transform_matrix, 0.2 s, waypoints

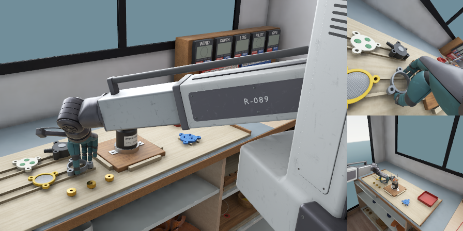R 550 480 35, 1 -1 -100, 98 -21 1, 57, tips 16 10 122, 22 84 123, 4 80 123, -12 76 120, -28 77 107. Base. Camera -399 533 572, 87 -31 -38, -32 -95 3
matrix: 0.211 0.977 0.008 0.550 0.977 -0.211 -0.010 0.480 -0.008 0.010 -1.000 0.035; gripper: 0.057; thumb: 0.016 0.010 0.122; index: 0.022 0.084 0.123; middle: 0.004 0.080 0.123; ring: -0.012 0.076 0.120; little: -0.028 0.077 0.107
base: 0.000 0.000 0.000

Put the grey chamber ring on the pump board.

matrix: 0.209 0.978 0.007 0.551 0.978 -0.209 -0.007 0.479 -0.006 0.008 -1.000 0.058; gripper: 0.072; thumb: 0.015 0.003 0.121; index: 0.022 0.092 0.122; middle: 0.004 0.090 0.122; ring: -0.012 0.089 0.120; little: -0.027 0.087 0.105
base: 0.000 0.000 -0.001
